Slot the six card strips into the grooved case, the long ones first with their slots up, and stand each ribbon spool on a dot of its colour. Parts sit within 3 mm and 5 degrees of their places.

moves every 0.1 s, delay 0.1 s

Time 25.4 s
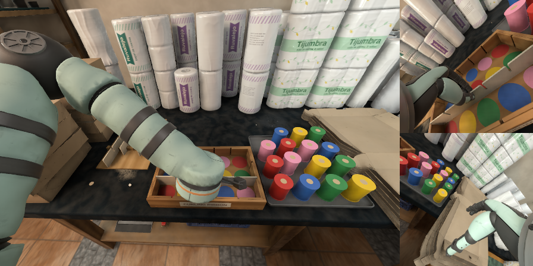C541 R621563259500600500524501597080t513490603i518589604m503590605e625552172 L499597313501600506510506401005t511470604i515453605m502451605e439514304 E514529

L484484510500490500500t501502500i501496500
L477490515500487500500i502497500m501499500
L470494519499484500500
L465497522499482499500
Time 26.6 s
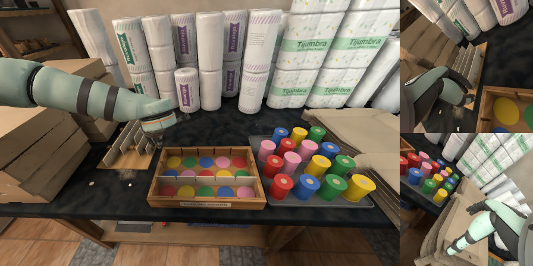C541 R621563259500600500524501597080t513490603i518589604m503590605e626552172 L454591343500600502576501435011t512472604i518448605m503449605e410517296 E514529

L457499528500482501500
L457499528500482501500
L457499528500481500500
L457499528500481500500
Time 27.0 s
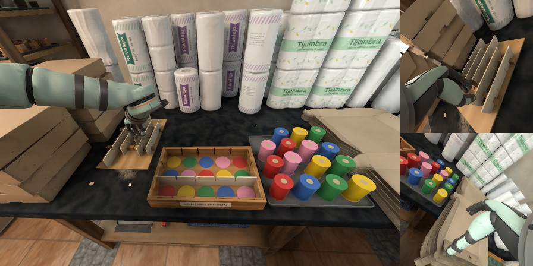C541 R621563259500600500524501597080t513490603i518589604m503590605e626552172 L438591354500600501590501456012t512472604i518448605m504448606e408519296 E514529

L460499526500481500500
L465499523501482500500
L470502520501485500500
L475506516500489501500
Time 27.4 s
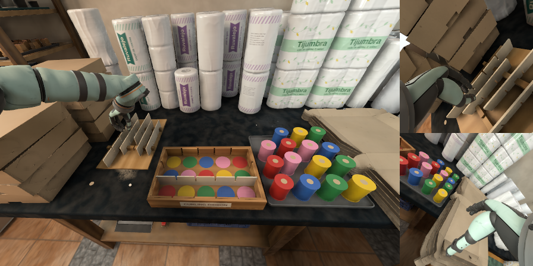C541 R621563259500600500524501597080t513490603i518589604m503590605e626552172 L420592365501600500599499484012t512472604i518448605m504448606e409524299 E514529

L482512511500494501500
L489516507
L495510503
L498502500501500500500
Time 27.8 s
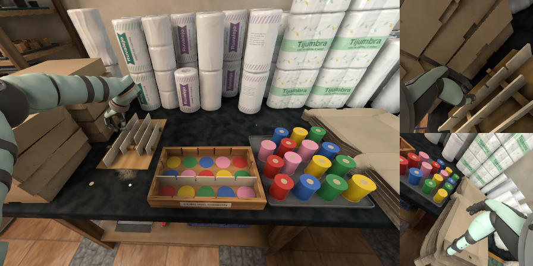C541 R621563259500600500524501597080t513490603i518589604m503590605e626552171 L411597371500600499600500495012t512472604i518448605m504448606e412529302 E514529

L500498499
hold
hold
hold
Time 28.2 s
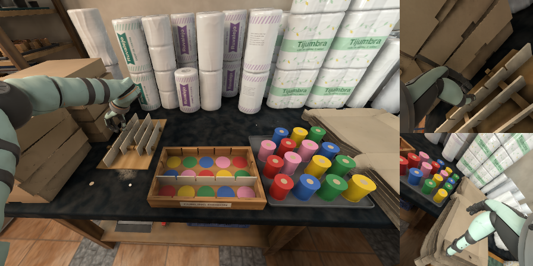C541 R621563259500600500524501597080t513490603i518589604m503590605e626552172 L411598371500600500600500495012t512472604i518448605m504448606e412530303 E514529

L500499499
L501498499
L501498499
hold
hold
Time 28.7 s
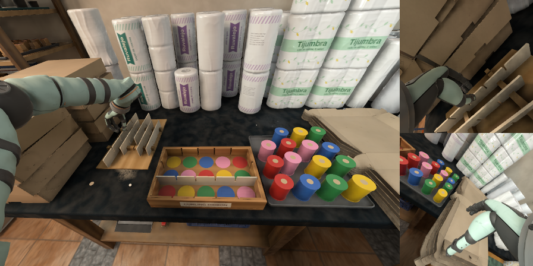C541 R621563259500600500524501597080t513490603i518589604m503590605e626552172 L412598371500600500600500495012t512472604i518448605m504448606e412530303 E514529

L499505499
L499510498
L500512498
L500511498
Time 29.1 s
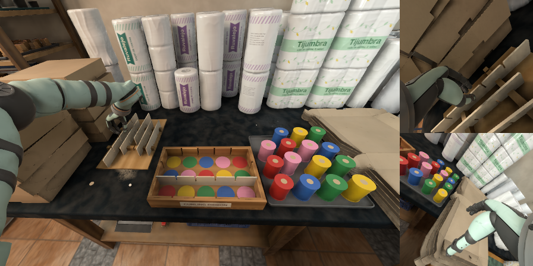C541 R621563259500600499524501597080t513490603i518589604m503590605e626552172 L412602371500600500600500495012t512472604i518448605m504448606e412532303 E514529

L500506499
hold
hold
Lt501498501i500501501m500503500
Lt501496501i500503501m500506500
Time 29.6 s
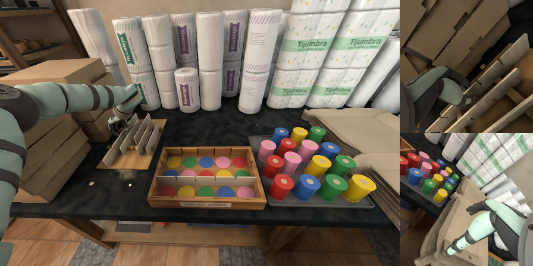C541 R621563259500600500524501597080t513490603i518589604m503590605e626552172 L412604371500600500600500495011t512472604i518448605m504448606e412533304 E514529

L499499499t500495500i500504500
Lt500494500i500506500m500506500
L499497499t500494500i500506500m500506500
L499489499t500497500i500506500m500501500
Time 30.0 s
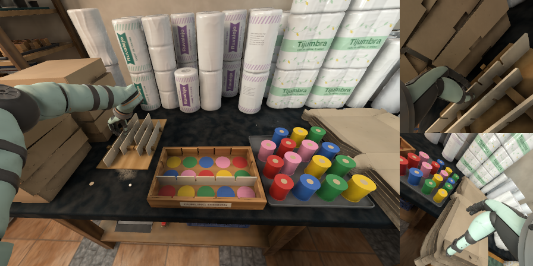C541 R621563259500600499524501597080t513490603i518589604m503590605e626552172 L412604371500600500600500495002t513468605i518453606m504454606e412533303 E514529

L500479498t500496498i500502499m500502498
L500469498t501494497i499502498m500503497
L501463498500501500500m500503498
L507466495500504500500m500502499
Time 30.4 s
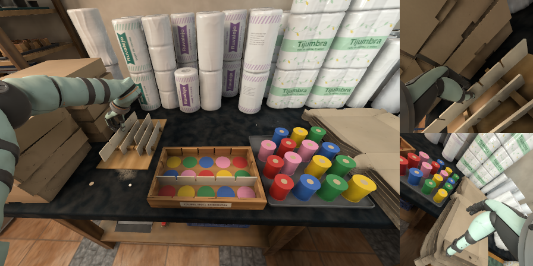C541 R621563259500600499524501597080t513490603i518589604m503590605e626552171 L412594371500600500600500495000t513467605i518454605m504455605e411526301 E514529

L516474491500508500500t500495499i500503499
L524485487500512500500
L530495484500516500500
L533499482500518500500
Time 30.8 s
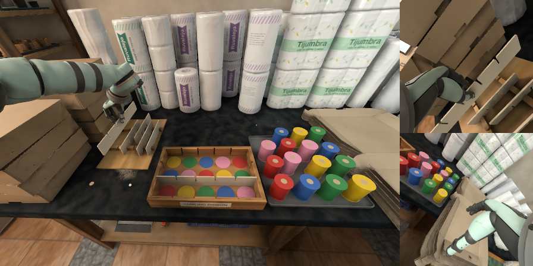C541 R621563259500600499524501597080t513490603i518589604m503590605e626552172 L419585368500600501599500483000t513467605i518454605m504455605e410521298 E514529

L534498481499518500500
L535498481499518500500
L535499482500518499500
L535499482500517499500
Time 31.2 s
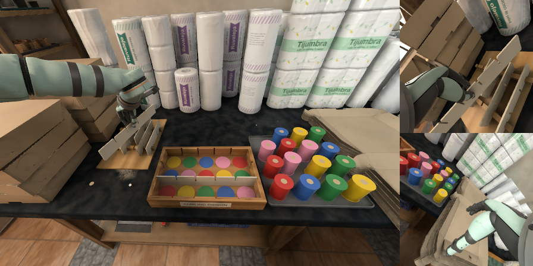C541 R621563259500600499524501597080t513490603i518589604m503590605e626552172 L434585360499600500590501456000t513467605i518454605m504455605e409517295 E514529

L534499482499517500500
L534499482499518500500
L535498481500518499500
L534498481500518499500
